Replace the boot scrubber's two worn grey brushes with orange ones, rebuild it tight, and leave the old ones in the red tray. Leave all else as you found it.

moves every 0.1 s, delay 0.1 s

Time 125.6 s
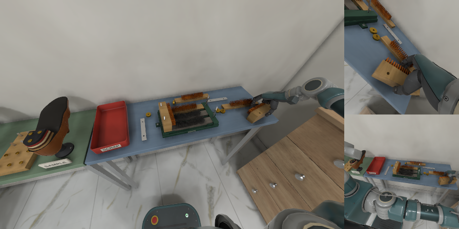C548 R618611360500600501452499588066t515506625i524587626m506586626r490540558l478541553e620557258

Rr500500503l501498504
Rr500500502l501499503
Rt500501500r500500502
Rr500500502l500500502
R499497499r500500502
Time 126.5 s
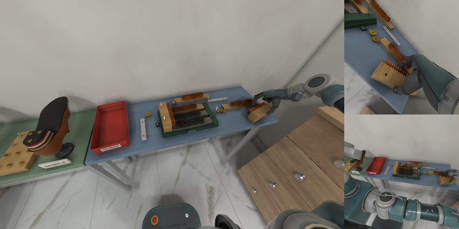C548 R618606360500600501452499588066t515506625i524587626m506587626r490540566l478539559e620557258

R483476497500495500500
R468476496500491500500
R453477494500487500500
R444478493500484500500
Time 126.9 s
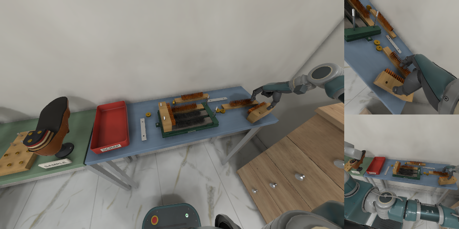C548 R609597358500600501444499583066t515506625i524587626m506587626r490540566l478539559e621555258

R439481493500482500500
R438483492500482500500e497498514
R438485492500482500500e496497516
R438486492500482501500e495498520
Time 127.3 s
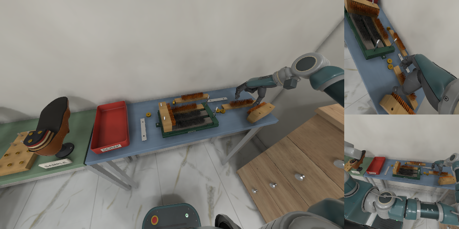C548 R585590355500600501425499566066t515506625i524587626m506587626r490540566l478539559e620556261

R437489492500481501500e492500523
R437490492500481500500
R437492492500482500500
R437494492500482500500
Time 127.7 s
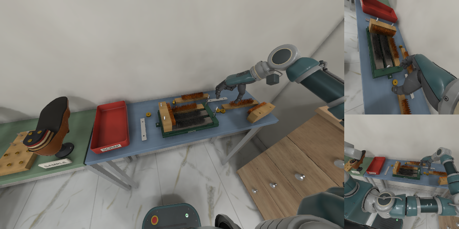C548 R559585352500600501410500544066t515506625i524587626m506587626r490540566l478539559e616554270

R437496491500482501500
R436498491500481501500e479501534
R437500492500481500500e475499536
R437502492500481500500
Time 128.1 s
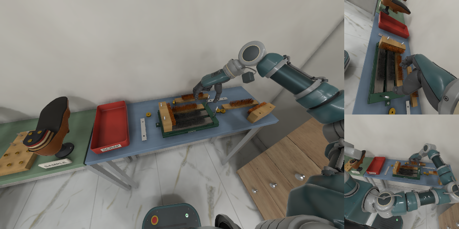C548 R533584349499600501402499519066t515506625i524587626m506587626r490540566l478539559e609555284

R437506492500482500500
R437509492500482500500
R440513492500483500500e462506533
R444515492500484500500e462506529
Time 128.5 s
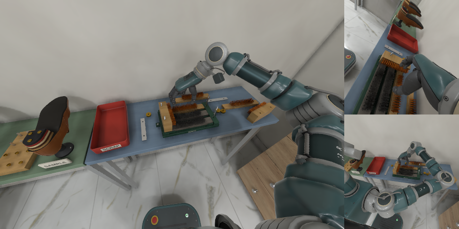C548 R507587346500600501400500492066t515506625i524587626m506587626r490540566l478539559e595556299

R457514493500488501500e471505520
R471511495501492501500e479507513
R487506497501496501500e490504506
Re496504502
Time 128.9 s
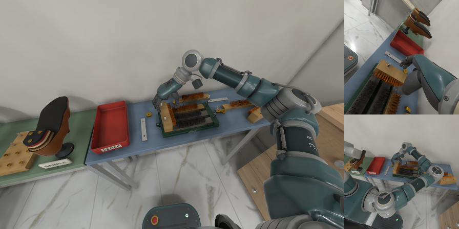C548 R492592343500600501403500476066t515506625i524587626m506587626r490540566l478539559e583559308

R500499499500500500500
hold
R499501499
R499506499
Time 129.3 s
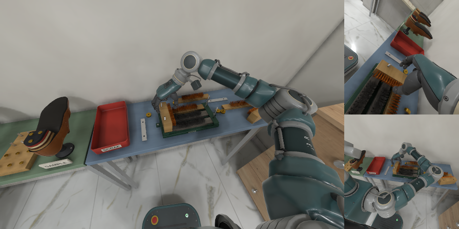C548 R491593343499600501403500476066t515506625i524587626m506587626r490540566l478539559e581560309

R500512498
R500516497
R500517498
R499516499
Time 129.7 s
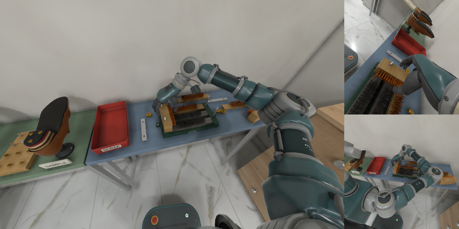C548 R492598343499600501403500476066t515506625i524587626m506587626r490540566l478539559e582562308

R499515499
R499509499
hold
hold
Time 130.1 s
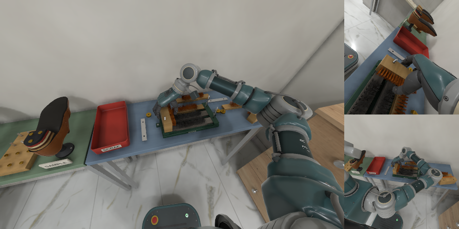C548 R491603343499600501403500476066t515506625i524587626m506587626r490540566l478539559e582565308

Rl501500500
hold
R500500498
R500501498
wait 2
Rt500501500i500499500m500497500
Rt500506500i500493500m500492500
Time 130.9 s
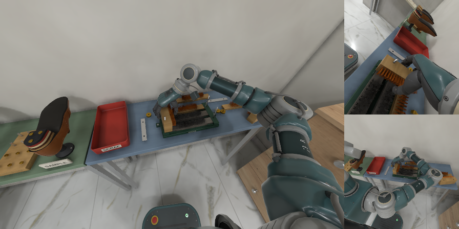C548 R492603343499600501403500476066t515506625i524587626m506587626r490540566l479539559e582565308

Rt500510500i500490500m500488500
Rt500510500i500490500m500495500
Rt500499500i500501500m500499499
Rt501506499i499499499m500495498r500501498l500500499
Rt501515498i499494499m500491498r500500497l500500497
Rt501518498i499492499m500490498r500500497
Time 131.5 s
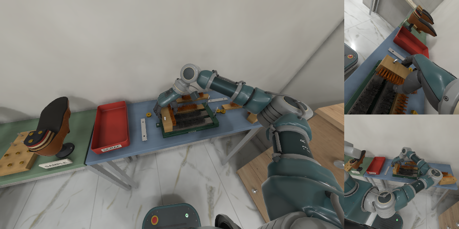C548 R492603343499600501403500476055t515512625i524582626m506581625r490540566l479539559e582565308

Rt501520497i500489499m500487497r500500497l501500497
Ri500488499m500486497r500500497l501501498
Rr500500497l501501498
Rt501520497i499489499r500500497l500500498
R500500500
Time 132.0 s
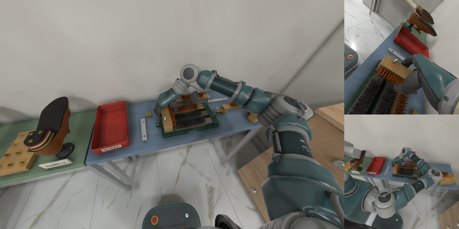C548 R492603343499600501403500476052t515513624i524580625m507580625r490540560l479540554e583565307

R500500500499500500500r500501497l500500498
hold
hold
R500498499r499501499l500501499
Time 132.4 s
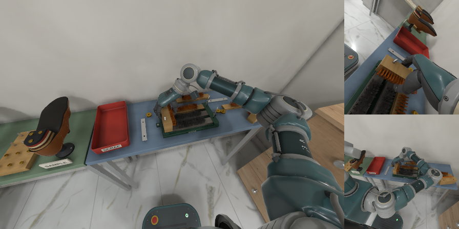C548 R492603343499600500403499476052t515513625i524580626m507580625r490541557l479540552e582565308

R500488499e501491501
R500476499
R500466500r500502499l500501499
R500463500
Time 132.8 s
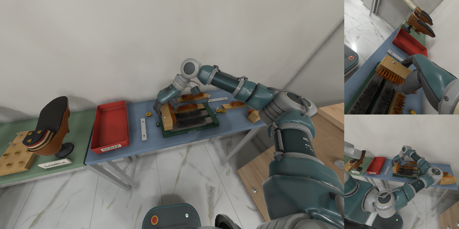C548 R492597343499600500403499476052t515513625i524580626m507580626r490542557l478541552e583562308

R500463500
R499463501501501500500
R498460502501503499500
R496459504500507499500e494476503
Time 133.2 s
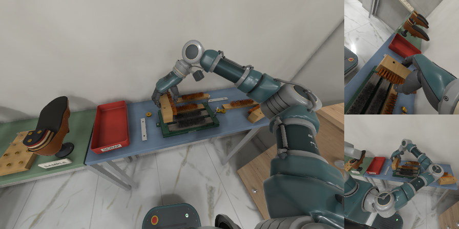C548 R492583343499600501403499477052t515513625i524580626m507580626r490543556l478542551e581556309

R487468512500521500500
R479482522500535500500
R473502529500545500500
R470518532501550500500
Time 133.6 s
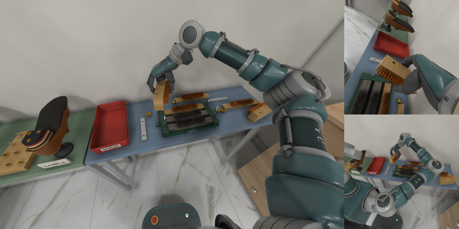C548 R486572350500600500401500512052t515513625i524579626m507580626r490543556l478542551e579547310

R469531533501553500500
R468539533501553500500e466504515
R470547531501550501500e458514517
R472553529502546501500e453521516
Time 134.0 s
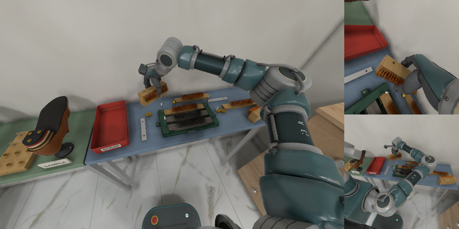C548 R474586364500600499435501576052t515513625i524579626m507580626r490543556l478542551e569545314

R479552522502535500500e458523512
R486547513501523500500
R493536505501512500500
R497524501501505500500
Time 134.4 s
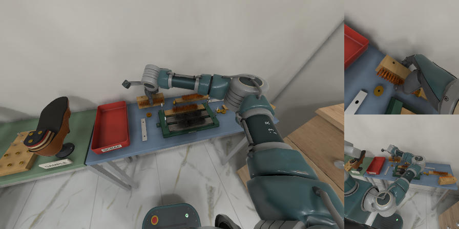C548 R467607372499600500474500597052t515513625i524579626m507579626r490543556l478542551e554555319

R499511499
hold
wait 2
R499501499t502519497i499491499m499489498
Rt501509499i500496499m500495499
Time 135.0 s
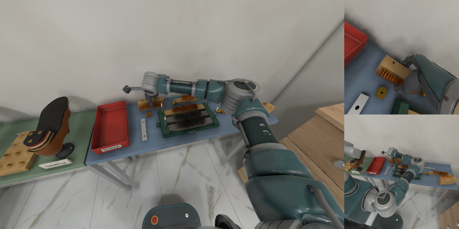C548 R466612373499600501476499597052t515513625i524579626m507579625r490543556l478542551e552558319

Rt500499500i500501500m501500500
Rm500501500
Rt500499500i500502500m500502500
Rt500498500i500502500m500502500
Rt500496500i500504500m500504500
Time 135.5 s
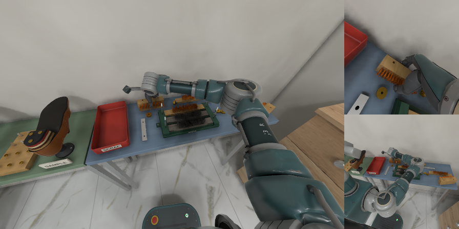C548 R466612373499600500476499597056t515511625i524582625m507582626r490543556l478542551e552558319

Rt500496500i500504500m500505500r500498503l500498504
Rm500503500r500497504l500499503
Rt500499500r500499505l501498506
Rr500499503l501499504
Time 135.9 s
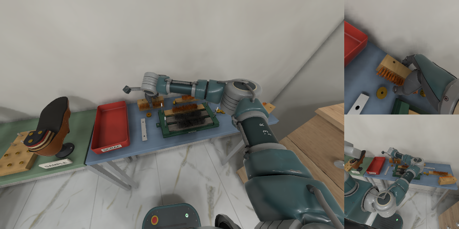C548 R466612373499600500476499597064t515507625i524586625m507586626r490541559l478540554e552559319

Rl500500503
R499498499r500500502l500500502
Rt500501500r500500502
Rr500500502
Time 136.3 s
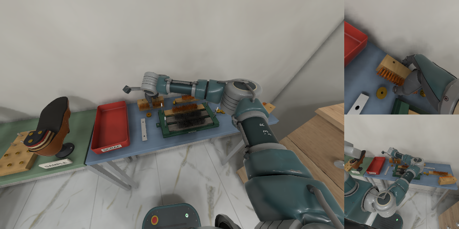C548 R466612373499600500476499597065t515507625i524586625m507586626r490540563l478539558e552558319

R500494499r500500502l501500501
R500486499r500500502e499490501
R499479499r500500502
R499476499
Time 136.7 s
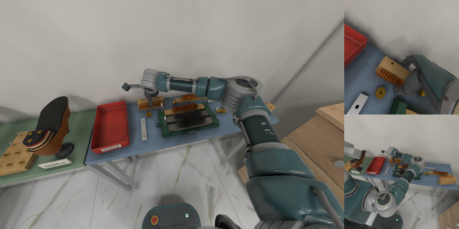C548 R467607373499600501476499597064t515507625i524586625m507586626r490540565l479539559e552555319

R502468497
R506460495
R518457487
R531462478e534481491
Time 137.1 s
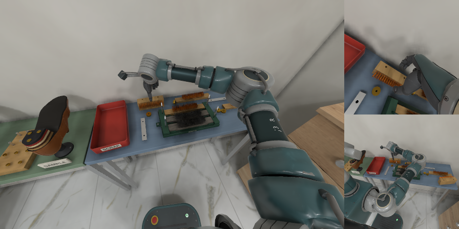C548 R468593371499600501476499597064t515507625i524586625m507586626r490540566l479539559e553549319

R542476471e544487487
R547490467e551494482
R549504465
R548511465
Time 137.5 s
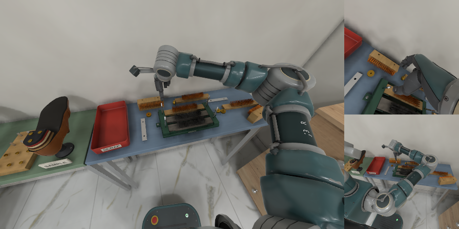C548 R486585360499600501476498597064t515507625i524586625m507586626r490540566l479539559e570544314

R548518466
R547521466
R546524467
R544525468e544512460
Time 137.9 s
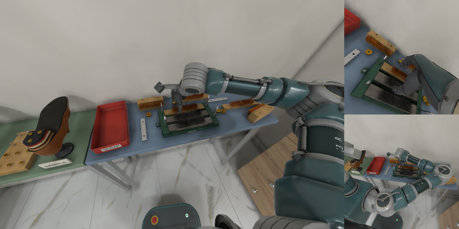C548 R506593346499600501476499597064t515507625i524586625m507586626r490540566l479539559e591549302

R537523472e535507463
R528517478
R516510487
R506504495
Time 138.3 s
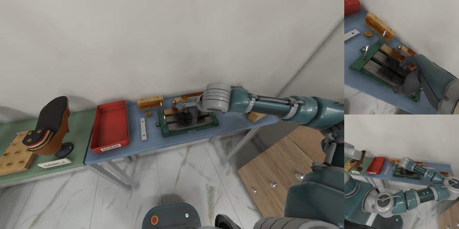C548 R521601337499600501476499597064t515507625i524586625m507586626r490540566l479539559e606552288

hold
hold
Ri500499500m499499500
Rt500506500i500494500m499493500
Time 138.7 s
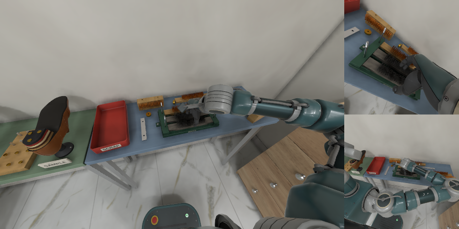C548 R521602336499600501476499597064t515507625i524586625m507586626r490540566l479539559e607552286

Rt500511500i500488500m500488500
Rt500511500i500488500m500488500
Rt500509500i500495500m500494500
Rt500503500i500497500m500497500
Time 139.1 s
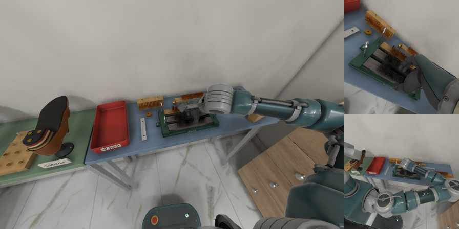C548 R521601336499600501476499597041t515518625i524574626m506574626r490540566l479539559e607552286

Rt500499500i500499500
Rt500504499i499495499m500496499r500500499
Rt500501500i500499500m500500499r500500501
Rt500501500m500501500r500500501
hold
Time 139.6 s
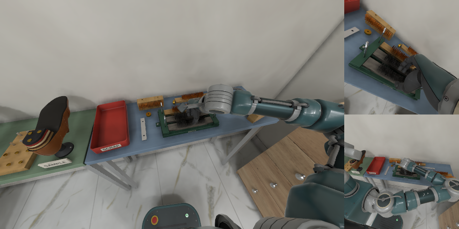C548 R521601336499600501476499597035t515521624i524571625m506571625r490540566l479539559e607552286

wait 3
R499500499
R499504499
R499509499
R499513499
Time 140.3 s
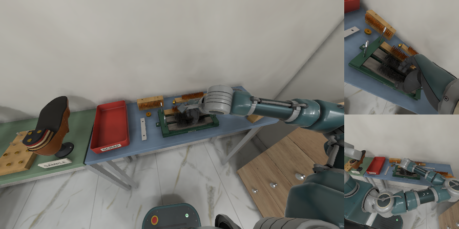C548 R521603336499600501476499597036t515521624i524572626m506573625r490540567l479539559e607553286

R499513499
R499509499
R499504499
hold
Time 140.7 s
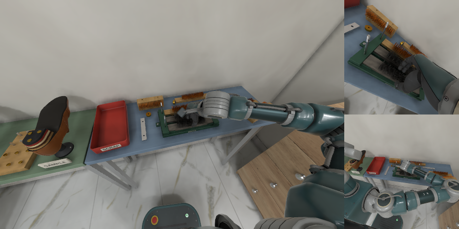C548 R521607336499600501476499597036t515521624i524572626m506573625r490540567l479539559e607555286

hold
Rt500501500i500498500m500499500
R499500500t500507500i500493500m500493500
R499500501t500509500i500492500m500492500
R499500501t500504499i499498499m500499499r500500499
R499500500t501506498i499498498m500499498r500500497l500500498
